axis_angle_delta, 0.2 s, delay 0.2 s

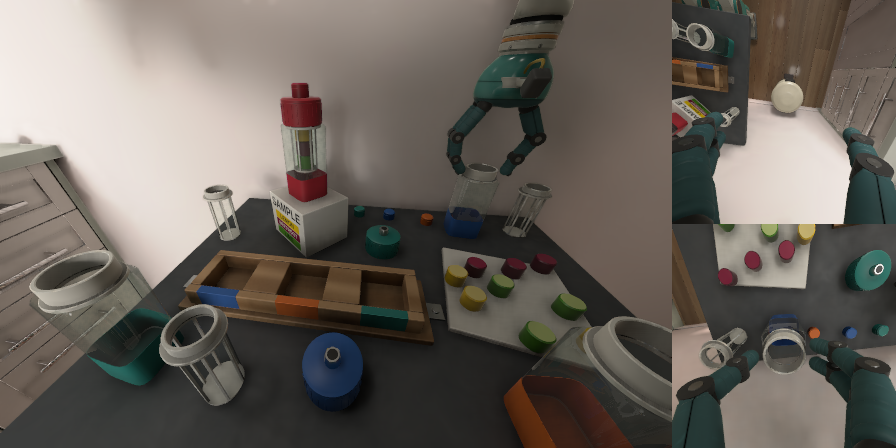R 579 -217 134, 0 0 -100, 17 99 0, 55, tips 0 -37 145, 12 36 146, -12 36 146. L 439 421 317, 1 0 -100, -1 100 0, 126, tips 0 75 145, 12 -74 147, -12 -74 147. Base. Head 4 33. Camera 197 6 255, 84 5 -55, 6 -100 0

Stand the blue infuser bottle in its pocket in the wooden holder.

right position: 0.0 0.0 -0.2; gripper: 4.6; thumb: 0.0 0.5 0.0; index: 0.0 -0.5 0.0; middle: 0.0 -0.5 0.0
left position: 0.0 0.0 0.0
base: 0.0 0.0 0.0
